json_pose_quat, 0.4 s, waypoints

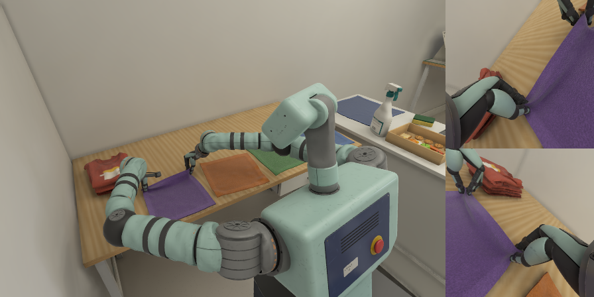R 705 81 806, -6 23 -97, 96 27 0, 0, tips 12 32 105, 18 41 105, 4 41 105. L 713 284 806, 0 0 -100, -97 25 0, 0, tips 13 -31 105, 18 -42 106, 5 -42 104. Base. Camera -162 439 1523, 71 -44 -55, -55 -83 -4
{"right": {"position": [0.705, 0.081, 0.806], "rotation": [0.094, -0.600, -0.791, -0.071], "gripper": 0.000, "thumb": [0.012, 0.032, 0.105], "index": [0.018, 0.041, 0.105], "middle": [0.004, 0.041, 0.105]}, "left": {"position": [0.713, 0.284, 0.806], "rotation": [0.001, 0.613, -0.790, 0.000], "gripper": 0.000, "thumb": [0.013, -0.031, 0.105], "index": [0.018, -0.042, 0.106], "middle": [0.005, -0.042, 0.104]}, "base": [0.000, 0.000, 0.000]}

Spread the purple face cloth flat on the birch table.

{"right": {"position": [0.710, 0.081, 0.803], "rotation": [0.084, -0.601, -0.792, -0.065], "thumb": [0.018, 0.068, 0.084], "index": [0.014, 0.018, 0.091], "middle": [0.004, 0.029, 0.099]}, "left": {"position": [0.717, 0.284, 0.802], "rotation": [-0.001, 0.613, -0.790, 0.000], "thumb": [0.017, -0.066, 0.086], "index": [0.015, -0.018, 0.092], "middle": [0.004, -0.035, 0.099]}}
